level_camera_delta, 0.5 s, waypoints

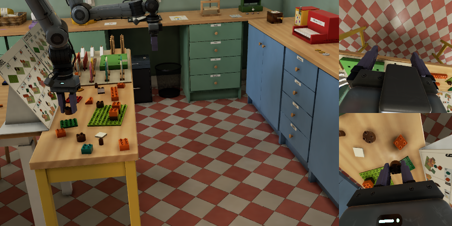R -388 543 1315, 0 100 -1, -99 0 14, 30. L -99 495 2015, 0 100 0, 9 0 -100, 94. Base. Camera 1389, -2 40 92, 100 4 0

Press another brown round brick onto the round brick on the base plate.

R558511654500489500491 L500500500 B500500500
